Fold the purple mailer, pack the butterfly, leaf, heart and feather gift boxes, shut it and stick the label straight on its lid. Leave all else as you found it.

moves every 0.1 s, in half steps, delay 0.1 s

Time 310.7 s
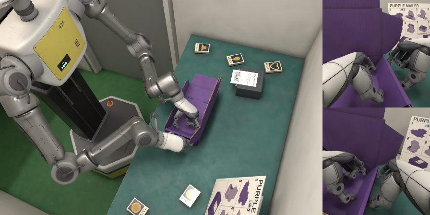C561 R488785363518590538591499459034t513516630i516585632m507547575r489543567e373757324 L492787375484585449405500530042t512489630i516409632m507453580r489457571e435766484

R499522504t499499500i500502500 L493516483e507496492
R500516506 L493508487e511494497
R502510513500500500500t499495500i500505500m500500506r500499506 L493504489t500500501e511494497
R503506516500500500500t499494500r500499506 L492502487
R503502516m500500506 L492502485t500499501
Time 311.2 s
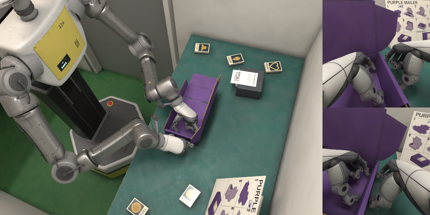C561 R488790362518591538591499459038t513514630i516588632m507548574r489544566e372758325 L491790372484585450405500531044t512491630i516409632m507453580r489457571e437765484

R503500516t499496501m500500503 L491500482e502498486
L490500484e507494490
R502500513 L493498487t501498499e510492495
R499500510t500499500 L492498487e509492492
R493500502 L488498477
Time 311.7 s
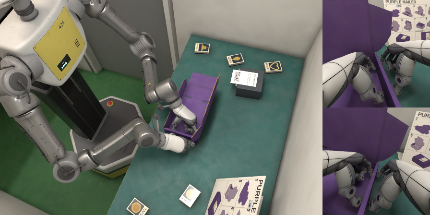C561 R489790364517591538592499460044t512509631i516591632m507547580r489543571e373758326 L490790369484585450405500531044t512491631i516409632m507453580r489457571e440763484

R488500492 L482498469t501497499i500501500
R485500487e488498490 L480498464e497500470
R485500487t500499501e487498489 L480496464t501496499e505494472
R487500488e488498492 L480496464e505492472
R488500490 L481496467e502494473
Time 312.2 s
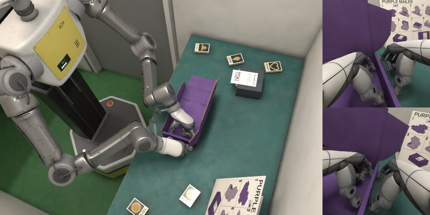C561 R486790359517591538592499460042t512511630i516591632m507547580r489543571e370756322 L487791364483585451405500531043t512490630i516409632m507453580r489457571e441762480

R492500500
L490496486
R500500513 Li500501500
hold
R501500511t499497500 L494496492
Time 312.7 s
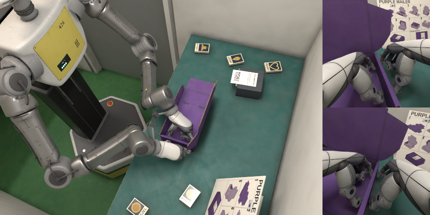C561 R484790355517591538592499460041t513512631i516591632m507547580r489543571e368755320 L486791361484585450405500531042t512489630i516409632m507453580r489457571e442761479

R496498505 L497496497t500497500
R494498498t499496500 L501496504
R494498494 L504496514
R493486489497504501500 L505498518500498500500
R496450492488502505500t500502500 Lt500502500
